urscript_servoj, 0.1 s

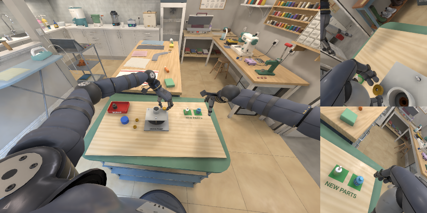R joints 90 24 -104 79 -117 50 -126, 670 -72 168, 0 -1 -100, 97 24 0, 96, tips 15 -12 123, 21 106 124, 4 106 125, -13 107 122, -28 104 102. L joints 77 40 -85 69 117 -67 -71, 590 189 142, 0 0 -100, 1 100 0, 28, tips 15 -26 124, 24 -68 125, 6 -69 125, -10 -40 66, -22 -39 59. Torso joints 799. Base. Head 22 46. Camera 125 31 652, 65 26 -72, 38 -93 0
servoj([1.5762, 0.4252, -1.8211, 1.3740, -2.0466, 0.8787, -2.1987]) # right
rq_move(0) # right
set_thumb([0.015, -0.012, 0.123]) # right
set_index([0.021, 0.106, 0.124]) # right
set_middle([0.004, 0.106, 0.125]) # right
set_ring([-0.013, 0.107, 0.122]) # right
set_little([-0.028, 0.104, 0.102]) # right
servoj([1.3373, 0.7041, -1.4884, 1.2090, 2.0366, -1.1757, -1.2345]) # left
rq_move(182) # left
set_thumb([0.015, -0.026, 0.124]) # left
set_index([0.024, -0.068, 0.125]) # left
set_middle([0.006, -0.069, 0.125]) # left
set_ring([-0.010, -0.040, 0.066]) # left
set_little([-0.022, -0.039, 0.059]) # left
set_torso([0.799])
set_base([0.000, 0.000, 0.0000])
set_head([0.3854, 0.7990])

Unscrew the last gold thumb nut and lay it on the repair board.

servoj([1.5761, 0.4264, -1.8210, 1.3750, -2.0461, 0.8783, -2.1992]) # right
servoj([1.3405, 0.5268, -1.4591, 0.9208, 2.0578, -1.5142, -1.6993]) # left
rq_move(181) # left
set_thumb([0.015, -0.025, 0.124]) # left
set_middle([0.007, -0.069, 0.125]) # left
set_ring([-0.010, -0.040, 0.065]) # left
set_little([-0.021, -0.039, 0.059]) # left
